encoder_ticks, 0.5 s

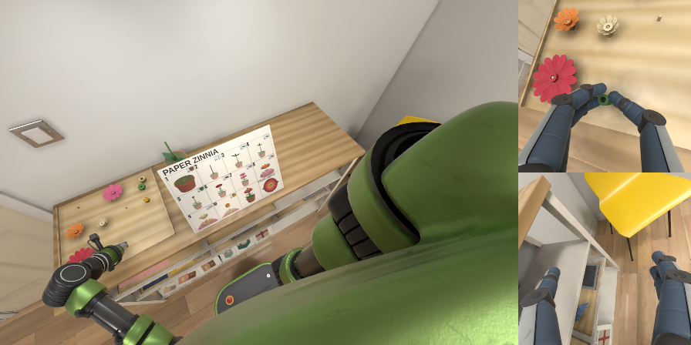R joints 97 -18 93 78 -70 33, 201 -598 800, 37 -68 -63, -92 -20 -33, 126, tips 0 -75 146, 12 74 147, -12 74 147. L joints 30 -11 118 36 -90 56, 472 371 902, 54 29 -79, 13 -96 -27, 6, tips 0 14 145, 12 -6 146, -12 -13 147. Torso joints 668. Base. Camera 92 -33 1660, 46 -26 -85, -48 -88 0
3147,1842,3110,2937,1256,2424,126,0,-75,146,12,74,147,-12,74,147,2392,1918,3391,2458,1028,2682,6,0,14,145,12,-6,146,-12,-13,147,668,0,0,2048

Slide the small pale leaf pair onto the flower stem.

3147,1842,3110,2937,1256,2424,126,0,-75,146,12,74,147,-12,74,147,2389,1922,3410,2457,1010,2697,4,0,12,145,12,-8,146,-12,-10,146,668,0,0,2048
